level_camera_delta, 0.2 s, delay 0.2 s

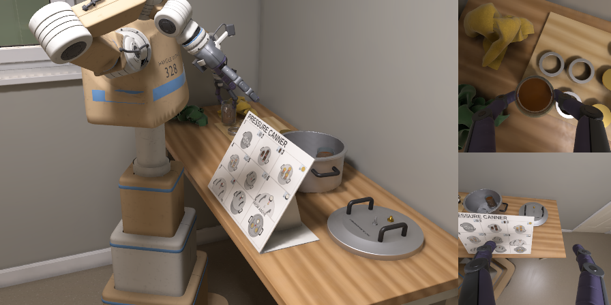R 35 334 1121, 65 74 16, 34 -9 -94, 126, tips 0 -74 146, 0 74 147. L 5 688 2095, 24 94 24, 71 0 -71, 55, tips 0 36 146, 0 -35 146. Base. Camera 801, 1 40 91, 100 -1 0

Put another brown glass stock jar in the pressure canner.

R500500499500500500500 L557456448500524500485t500476494i500533489 B500500500
